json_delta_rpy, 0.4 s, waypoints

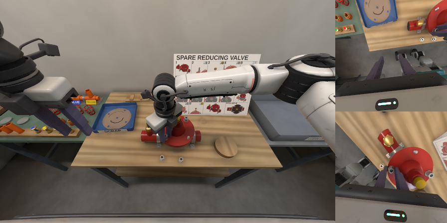R 395 9 124, 0 0 -100, 69 -72 0, 27. L 329 270 278, 0 0 -100, 0 -100 0, 55. Base. Head 0 48. Camera 149 0 562, 67 0 -74, 0 -100 0

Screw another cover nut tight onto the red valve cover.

{"right": {"rotation": {"roll": 0.0, "pitch": 0.0, "yaw": -0.5}, "grip": 0.00}, "left": {"position": {"x": 0.0, "y": -0.2, "z": 0.0}, "rotation": {"roll": -0.1, "pitch": 0.0, "yaw": 0.1}}}
